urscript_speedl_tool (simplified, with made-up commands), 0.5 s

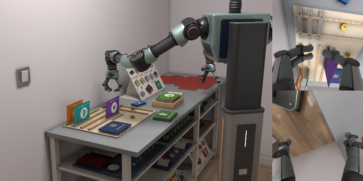R 541 624 2485, 8 100 -2, -57 6 82, 126, tips 0 -81 142, 12 80 143, -12 80 143. L -153 605 2189, 0 100 0, 91 0 -41, 21, tips 0 20 130, 12 -18 130, -12 -18 131. Base. Camera 741, 0 26 96, 100 0 0

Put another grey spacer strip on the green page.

right: speedl(in_tool([0.002, -0.001, -0.001, 0.00, 0.00, 0.00]), a=5)
right: rq_move(0)
right: set_thumb([0.000, 0.000, 0.000])
right: set_index([0.000, 0.000, 0.000])
right: set_middle([0.000, 0.000, 0.000])
left: speedl(in_tool([-0.002, 0.000, 0.000, 0.00, 0.00, 0.00]), a=5)
left: rq_move(213)
left: set_thumb([0.000, 0.000, 0.000])
left: set_index([0.000, 0.000, 0.000])
left: set_middle([0.000, 0.000, 0.000])
set_base([0.019, -0.018, -0.127])
